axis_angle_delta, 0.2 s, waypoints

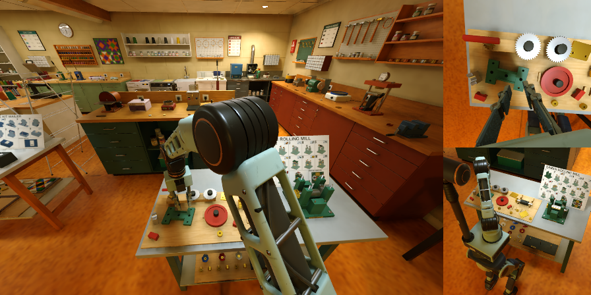R 411 347 119, 0 0 -100, 48 -88 0, 32. Base. Camera 9 143 678, 84 8 -54, 9 -100 0

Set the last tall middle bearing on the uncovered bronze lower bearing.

position: -1.1 5.1 -0.9; rotation: 0.37 -0.02 0.93 1.5
base: 0.0 0.0 0.0
